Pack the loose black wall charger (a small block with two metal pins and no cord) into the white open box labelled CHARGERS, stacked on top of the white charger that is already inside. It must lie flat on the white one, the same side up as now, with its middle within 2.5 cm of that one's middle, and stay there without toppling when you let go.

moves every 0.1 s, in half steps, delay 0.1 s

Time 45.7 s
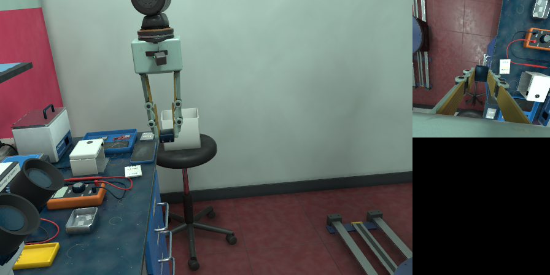C522 R465580477500600500400500494039e553417468

B500455500
B500450500
B501445500
B501440500
B500436500
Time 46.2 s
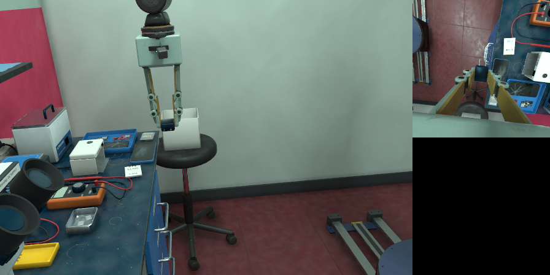C522 R463580500500600500400500494039e551417491

B500433500
B500431500
B500429500
B500428500
B501427500
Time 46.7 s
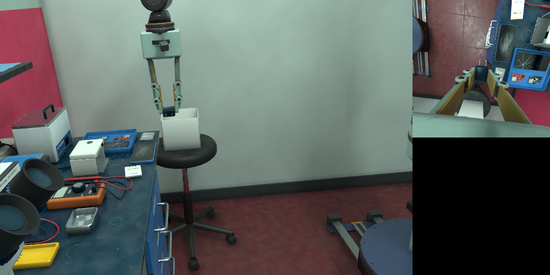C522 R461580534500600500400500494039e549417525

B501427500
B500428500
B500431500
B500434500
B500437500
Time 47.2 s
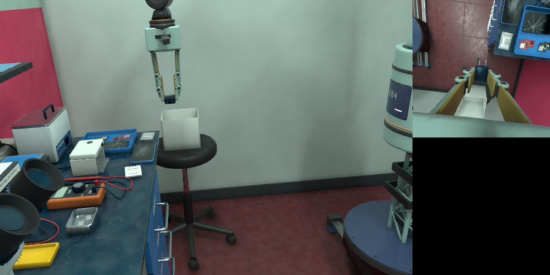C522 R458579571500600500400500494039e546417562

B500441500
B501445500
B500451500
B500457500
B500463500
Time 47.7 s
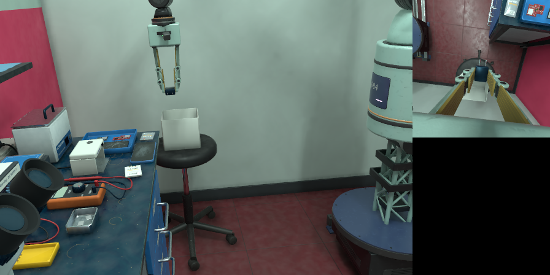C522 R456580600500600499400500494039e544417591

B500469500
B500476500
B500484500
B500492500
hold
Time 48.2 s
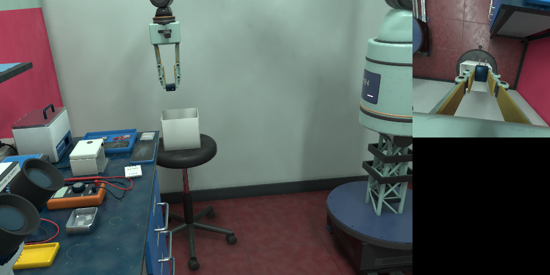C522 R455580615500600499400500494039e543417606

hold
hold
hold
hold
R502506520
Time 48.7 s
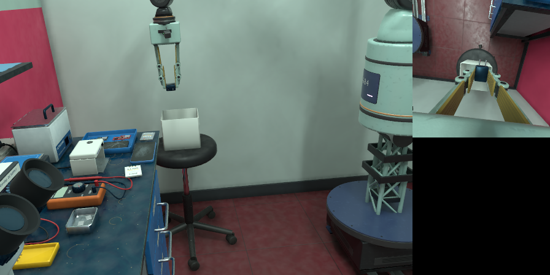C522 R455580615500600500400500494039e543417606

R502518540
R504540562498502500500
R503560572
R504584562500502502500
R504600542502502502500
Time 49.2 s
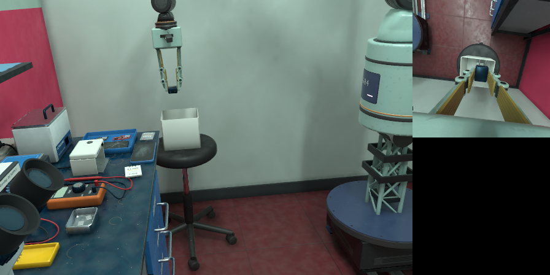C522 R456587626501600499400501495039e541422614

R502612518
R502616506
R500616500
R500614498
R500610498
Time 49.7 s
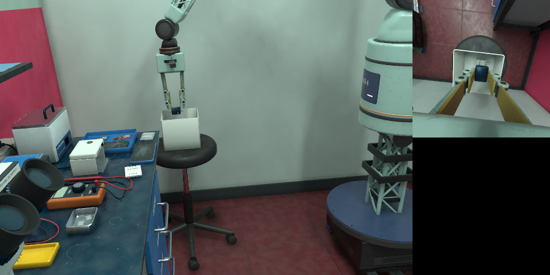C522 R457615632501600499400501495039e533442619

R500602498
R500582498
R500562498
R500542498
R500532500
